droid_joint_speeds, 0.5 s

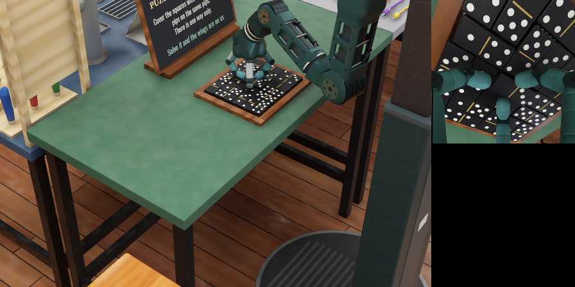R joints 12 -3 118 11 -78 163, 403 -53 21, -4 -1 -100, -99 -9 4, 34, tips 0 -25 135, 22 13 137, -22 13 137. Torso joints 687. Base. Camera -542 1294 1168, 48 -60 -64, -78 -62 0

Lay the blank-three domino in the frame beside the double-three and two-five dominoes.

[0.00, 0.00, 0.00, 0.00, 0.00, 0.00, 0.69, 0.000, -0.013, 0.002, 0.018, 0.010, 0.005, -0.018, 0.011, 0.005, 0.000, 0.000, 0.000, 0.000]
